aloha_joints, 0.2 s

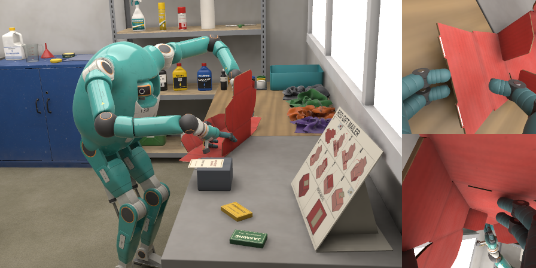R joints 61 57 -40 88 -68 49 11, 574 -106 838, 20 82 -53, -95 4 -30, 74, tips 0 -46 145, 12 45 146, -12 45 147. L joints 81 93 -82 116 -76 19 -70, 508 240 841, 43 -56 -71, -27 -83 50, 46, tips 0 33 130, 12 -29 130, -12 -31 130. Torso joints 416. Base. Camera 1409 -1762 1463, -47 83 -30, 88 48 -4
[1.406, 1.624, -1.424, 2.030, -1.319, 0.329, -1.219, 0.36, 0.000, 0.033, 0.130, 0.012, -0.029, 0.130, -0.012, -0.031, 0.130, 1.064, 0.988, -0.695, 1.538, -1.192, 0.863, 0.190, 0.59, 0.000, -0.046, 0.145, 0.012, 0.045, 0.146, -0.012, 0.045, 0.147, 0.416, 0.000, 0.000, 0.000]

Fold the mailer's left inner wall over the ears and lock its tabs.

[1.470, 1.635, -1.512, 2.100, -1.766, 0.248, -0.750, 0.35, 0.000, 0.032, 0.130, 0.012, -0.026, 0.130, -0.012, -0.031, 0.130, 1.047, 0.975, -0.704, 1.535, -1.218, 0.836, 0.168, 0.64, 0.000, -0.045, 0.146, 0.012, 0.062, 0.147, -0.012, 0.045, 0.146, 0.414, 0.000, 0.000, 0.000]
